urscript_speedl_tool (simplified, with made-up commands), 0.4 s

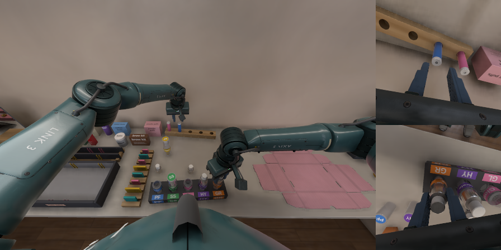R 120 464 224, 0 100 0, -90 0 -43, 28. L -53 439 547, -3 95 30, -100 -1 -7, 33. Base. Head 0 41. Camera 1407, 0 66 75, 100 0 0

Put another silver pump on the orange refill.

right: speedl(in_tool([-0.001, 0.002, 0.002, 0.01, 0.00, 2.05]), a=5)
right: rq_move(208)
left: speedl(in_tool([-0.001, 0.001, 0.001, 0.00, 0.00, 0.00]), a=5)
left: rq_move(178)
set_base([0.000, 0.000, 0.000])
set_head([0.00, 0.00])
